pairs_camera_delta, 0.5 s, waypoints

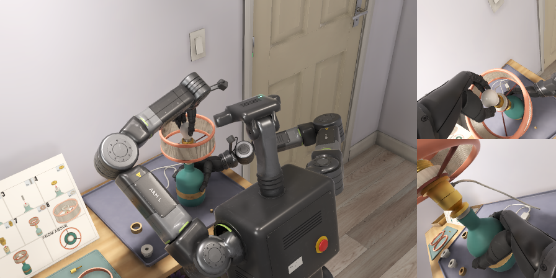R -67 147 1646, -54 73 -41, -81 -33 48, 95, tips 15 -9 123, 21 104 124, 4 98 126, -13 99 122, -28 106 100. L -70 -36 1517, 3 81 58, 49 49 -72, 38, tips 15 -19 124, 23 -73 125, 6 -71 125, -10 -40 60, -21 -40 54. Base. Camera 1910, -3 -81 -58

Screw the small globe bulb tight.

R: position x=+1 y=+0 z=+0 rotation rx=-0.1 ry=+0.1 rz=-0.3 grip=-15 thumb thumb_x=+0 thumb_y=+3 thumb_z=+0 index index_x=+0 index_y=-4 index_z=+1 middle middle_x=+0 middle_y=-6 middle_z=+0 ring ring_x=+0 ring_y=-3 ring_z=+0 | L: position x=+1 y=+1 z=+0 rotation rx=+1.8 ry=+48.9 rz=+34.9 grip=-15 thumb thumb_x=+0 thumb_y=-10 thumb_z=-2 index index_x=-1 index_y=+6 index_z=-1 middle middle_x=+0 middle_y=+7 middle_z=-2 ring ring_x=-1 ring_y=-2 ring_z=-4 little little_x=+0 little_y=-1 little_z=-3 | base forward=+0 left=+0 turn_left=+0.0
